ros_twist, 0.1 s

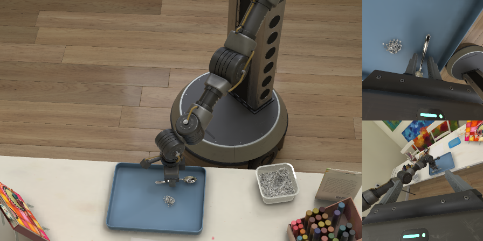R 445 -13 505, 39 83 -40, 74 -54 -40, 110. L 649 384 20, 0 0 -100, -62 -79 0, 26. Camera 1280 1242 1754, -37 -47 -80, -76 65 -3

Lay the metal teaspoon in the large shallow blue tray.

right_twist: {linear: {x: 0.000, y: 0.000, z: 0.000}, angular: {x: 0.00, y: 0.00, z: 0.00}}
right_gripper: {position: 0.110}
left_twist: {linear: {x: -0.013, y: 0.010, z: 0.092}, angular: {x: 0.00, y: 0.00, z: 0.00}}
left_gripper: {position: 0.026}
